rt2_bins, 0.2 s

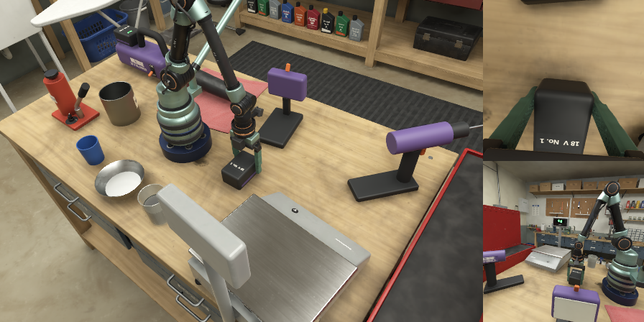R 248 30 24, -1 0 -100, 100 2 -1, 72. Camera 802 -554 873, -49 49 -72, 77 63 -10

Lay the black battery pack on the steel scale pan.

0 136 134 141 129 120 148 58
